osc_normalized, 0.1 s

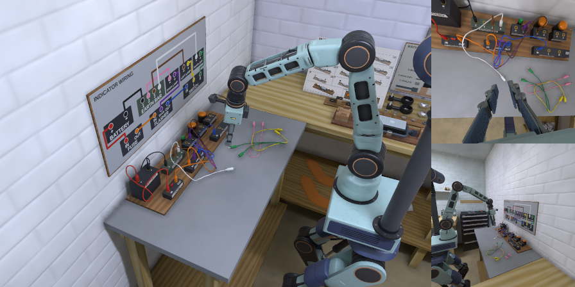R 508 -5 192, 14 -13 -98, 28 -95 16, 28. Base. Camera 147 967 1009, 31 -71 -63, -92 -40 0

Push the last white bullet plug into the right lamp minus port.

[0.006, -0.015, -0.071, -0.032, 0.107, 0.038, 0.59, 0.000, 0.000, 0.000]
